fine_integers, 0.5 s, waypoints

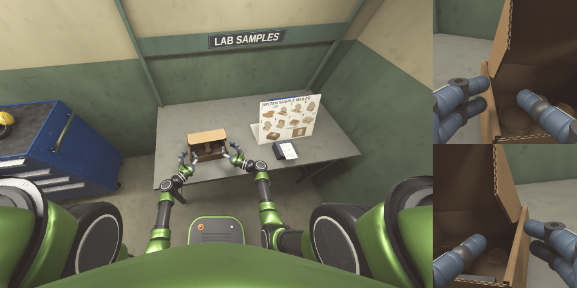R 566 -71 116, 87 45 -17, 44 -89 -10, 39, tips 0 -27 145, 12 26 147, -12 31 147. L 515 161 116, 98 -5 -18, -3 -99 10, 27, tips 0 20 145, 12 -23 146, -12 -24 146. Base. Head 0 58. Camera 103 0 891, 53 0 -85, 0 -100 0
56581,-7068,11584,-21218,-4080,-17377,3856,0,-2692,14543,1151,2628,14672,-1151,3120,14689,51514,16072,11635,23401,636,19513,2707,0,2048,14526,1151,-2294,14639,-1152,-2444,14649,0,0,0,-9,10120

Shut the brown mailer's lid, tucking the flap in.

53425,-8553,12279,-21206,-4075,-17386,4368,0,-3066,14557,1151,2890,14687,-1151,3034,14670,48019,16202,12360,23381,646,19550,2392,0,2088,14555,1152,-2026,14665,-1151,-1969,14639,-5,1,-3,-2,10122
